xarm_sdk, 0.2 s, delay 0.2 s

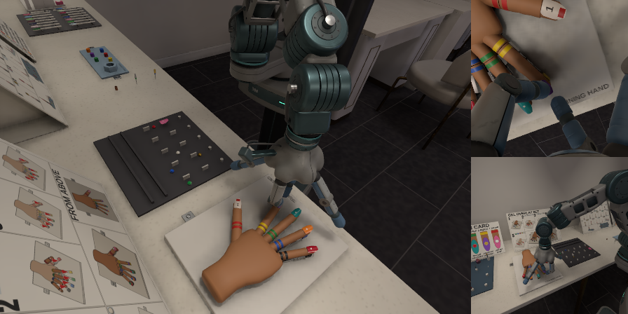R 498 277 52, 1 1 -100, -100 -7 -1, 9, tips 0 -13 155, 124 0 139, 0 16 157, -124 0 138. Base. Camera 860 379 510, -60 -38 -70, -61 79 9
arm.set_servo_cartesian([497.9, 277.5, 52.3, -179.2, 0.5, -86.2])
arm.set_gripper_position(50)
arm.move_thumb(0.0, -12.6, 155.3)
arm.move_index(123.6, 0.0, 138.5)
arm.move_middle(0.0, 15.9, 157.3)
arm.move_ring(-124.0, 0.0, 138.2)
base.move(0.0, 0.0, 0.0)

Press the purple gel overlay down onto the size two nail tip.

arm.set_servo_cartesian([498.3, 269.0, 67.7, -180.2, 0.0, -86.6])
arm.set_gripper_position(88)
arm.move_thumb(0.0, -19.1, 159.3)
arm.move_index(124.1, 0.0, 138.4)
arm.move_middle(0.0, 16.3, 157.6)
arm.move_ring(-124.1, 0.0, 138.4)
base.move(-0.1, 0.0, 0.0)
